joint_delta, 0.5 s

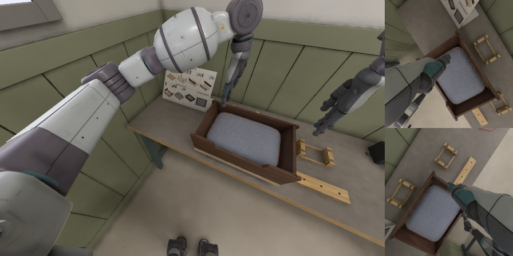R joints 94 84 -69 123 -76 89 -28, 519 -353 1227, 29 73 -62, -24 -57 -79, 35, tips 72 128 92, 38 177 119, 6 190 126. L joints 91 15 -66 98 -89 100 -30, 584 -192 1227, -29 -73 -62, -22 -57 79, 33, tips 72 -128 92, 37 -174 124, 7 -189 126. Torso joints 549. Base. Head 5 50. Camera 132 7 1524, 64 6 -77, 9 -100 0

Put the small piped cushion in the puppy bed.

R500500500500500500500500i500500500m500500499 L499500500500500500499501t500500500i500498497m500500500 B500500500 E500500
